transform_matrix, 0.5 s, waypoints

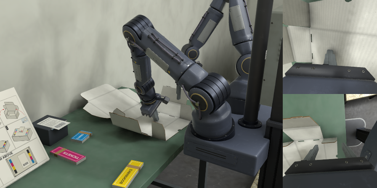R 314 -146 888, 0 0 -100, -100 1 0, 78. L 421 -50 795, 0 -46 -89, 0 89 -46, 0. Base. Camera -388 1267 1483, 53 -78 -34, -82 -57 1
right matrix: -0.009 -1.000 0.005 0.314 -1.000 0.009 0.002 -0.146 -0.002 -0.005 -1.000 0.888; gripper: 0.078
left matrix: -1.000 0.005 -0.001 0.421 0.005 0.886 -0.464 -0.050 -0.001 -0.464 -0.886 0.795; gripper: 0.000
base: 0.000 0.000 0.000

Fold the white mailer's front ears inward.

right matrix: -0.009 -1.000 0.005 0.314 -1.000 0.009 0.003 -0.147 -0.003 -0.005 -1.000 0.848
left matrix: -1.000 0.003 -0.002 0.421 0.003 0.891 -0.454 -0.050 0.000 -0.454 -0.891 0.781
